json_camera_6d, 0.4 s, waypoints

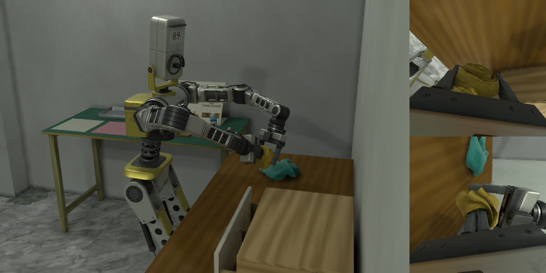R 241 79 1887, 66 27 70, 10 -96 28, 3. L 256 97 1907, -30 95 3, 67 23 -71, 77. Base. Camera 1679, -2 -95 -32
{"right": {"position": [0.241, 0.079, 1.887], "rotation": [-0.747, 0.112, 0.655, 0.101, -0.955, 0.279], "gripper": 0.003}, "left": {"position": [0.256, 0.097, 1.907], "rotation": [0.681, 0.195, 0.705, 0.668, 0.229, -0.708], "gripper": 0.077}, "base": [0.000, 0.000, 0.000]}

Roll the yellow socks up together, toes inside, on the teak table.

{"right": {"position": [0.240, 0.079, 1.887], "rotation": [-0.747, 0.109, 0.656, 0.103, -0.956, 0.276], "gripper": 0.000}, "left": {"position": [0.257, 0.095, 1.907], "rotation": [0.684, 0.195, 0.703, 0.667, 0.221, -0.711], "gripper": 0.042}, "base": [0.000, 0.000, 0.000]}
